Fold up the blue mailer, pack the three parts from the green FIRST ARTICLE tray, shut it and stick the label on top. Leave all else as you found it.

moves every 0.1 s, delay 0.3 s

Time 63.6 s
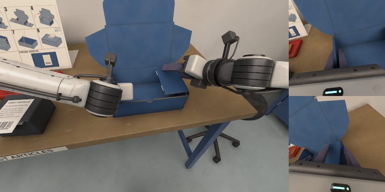C546 R524576354462552576588545513061e619529279 L468589346484561578599509514014e410520288 E494546

R501510500502500483500
R501511500501500483490
R507513502501500486490
R510516502500499490490
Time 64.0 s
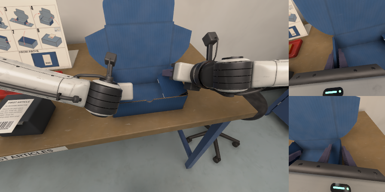C546 R524579354479557579598517514042e611525287 L468589346484561578599509514014e410520288 E494546

R511516502500500494481
R509515502499501497500
R505512502
hold
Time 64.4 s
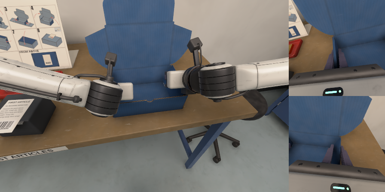C546 R527583355487557581599501515019e607525290 L468589346484561578599509514014e410520288 E494546

hold
hold
hold
hold
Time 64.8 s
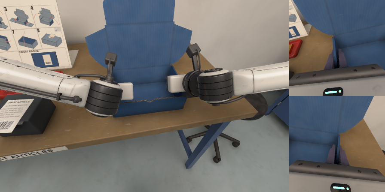C546 R528585355488558581599500515014e607525290 L468588346484561578599509514014e410520288 E494546

hold
hold
R503502501499501500486
hold
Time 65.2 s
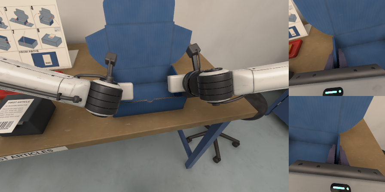C546 R528586355488558581599500515014e607525290 L468588346484561578599509514014e410520288 E494546

R502502501
hold
R501503502500501500497
R501506503500500499500
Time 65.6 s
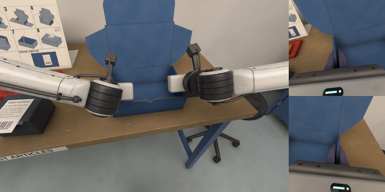C546 R528586355488558580599500515009e607525290 L468588346484561578599509514014e410520288 E494546

R502509505500500497500
R503514505501500495500e493500506
R505518504501501493510
R506522504501501491504
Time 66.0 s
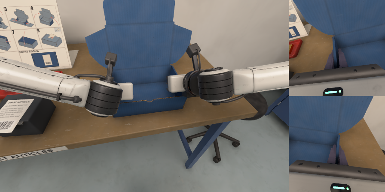C546 R528586356488558580599499516009e607525290 L468588346484560578599509514014e410520288 E494546

R505517504501501493500
R504517505
hold
R503507506
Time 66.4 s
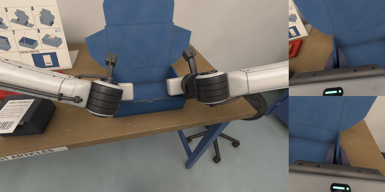C546 R529589356492560580598491517019e605524292 L468589346483560578599509514014e410520289 E494546

R502500506 L499504501
R504498507 L498508502
R504501507 L497511503502499502500
R504509506 L496515503
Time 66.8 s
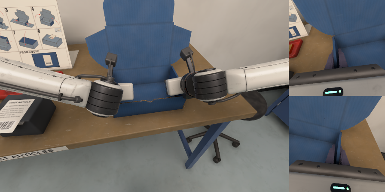C546 R528589355492562578598490518015e605523292 L468589346483560578599509514014e410520288 E494546

R505515506504503499512 L495517504502499503512
R506517505 L495517504
hold
hold
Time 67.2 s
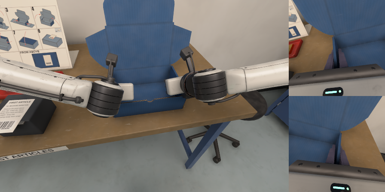C546 R528589356491560579598490518014e604524293 L468589347483560578599509514015e410521289 E494546

R503510505 L496510504504499501500
R502495502503501503500 L499494502504499497500
R501477498501502507500 L501477498503499494500e491489493
R500462493499501507500 L503462493501499494500e488479489
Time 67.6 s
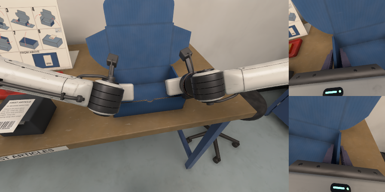C546 R529590356493562578598490517027e604524293 L468590346483562576599510514026e410521289 E494546

R500458487494500504500 L504458488496499494500e490478488
R501462484490501501500 L503462485491499496500e492478488
R501468483487501498497 L503468484487500498497e496479490
R500481488487500493500 L502481489486499503500
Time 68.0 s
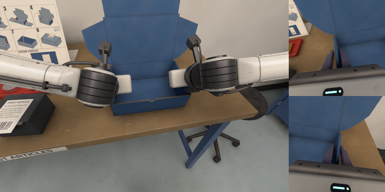C546 R529578352489565575599498516027e609517286 L469579343487565575599502515027e405513284 E494546

R498493495488501488500 L502494496485499507500
R498499499488502486500 L503500500485499509497
R498499498490501488500 L502499499486499508500
R497499498494500494497 L503499499492500504497
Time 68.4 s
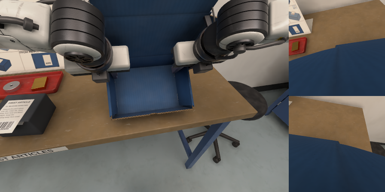C546 R529568347495578562599494515024e603508287 L470568337486578560599506516024e408507282 E494546

R496499499498499498496
hold
R495500498
R494502500 L505502501
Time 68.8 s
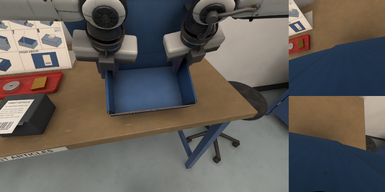C546 R530567346507585551597483514025e597505289 L470568337478586546597517515023e413506284 E494546

R493510504501499501500 L504510505501501500496
R492518509500499502500 L503519509501501499508
R492522511500499503500 L503522512501501498490
R493522511500499503500 L503522512502501497500
